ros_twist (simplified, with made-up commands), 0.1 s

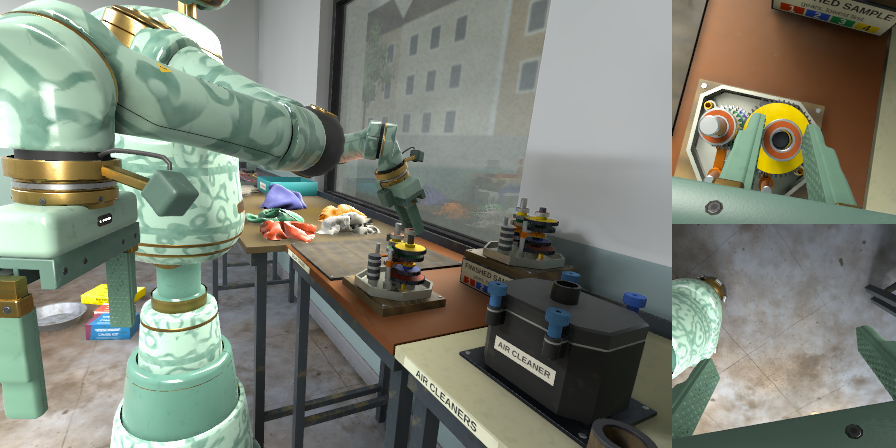R 141 -580 165, 0 0 -100, 0 -100 0, 110. L 541 -53 165, 46 19 -87, 38 -93 -1, 31. Base. Camera 322 -858 338, 5 98 -21, 100 -4 6

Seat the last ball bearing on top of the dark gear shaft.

right_twist: {linear: {x: 0.000, y: 0.000, z: 0.000}, angular: {x: 0.00, y: 0.00, z: 0.00}}
right_gripper: {position: 0.110}
left_twist: {linear: {x: 0.003, y: -0.002, z: -0.033}, angular: {x: 0.00, y: 0.00, z: 0.00}}
left_gripper: {position: 0.021}
cmd_vel: {linear: {x: 0.000, y: 0.000}, angular: {z: 0.00}}
